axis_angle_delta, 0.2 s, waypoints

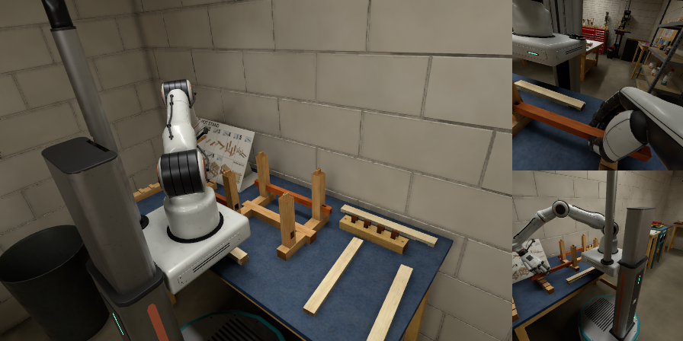R 328 407 100, -1 -45 -89, -100 0 1, 14, tips 22 49 176, 33 84 178, 9 84 177, -14 61 80, -31 60 72. Base. Camera -316 -684 804, 61 64 -47, 68 -72 -10

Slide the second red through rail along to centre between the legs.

position: -0.1 -2.8 0.0; rotation: -0.81 0.51 -0.28 0.2; gripper: 0.0; thumb: 0.3 3.3 -1.3; index: -0.3 -1.7 -0.6; middle: -0.2 -1.6 -0.7; ring: 0.0 0.0 0.0; little: 0.1 0.0 0.0
base: 0.0 0.0 0.0
